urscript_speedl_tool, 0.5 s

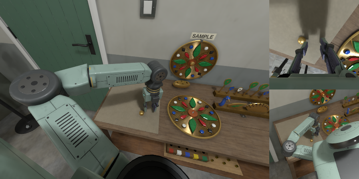R 86 477 340, 0 100 0, 97 0 25, 39. Base. Camera 1308, 0 70 72, 100 0 0

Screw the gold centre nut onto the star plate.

speedl(in_tool([0.004, -0.075, 0.008, 0.00, -0.01, -0.18]), a=5)
rq_move(171)
set_base([0.000, 0.000, 0.000])
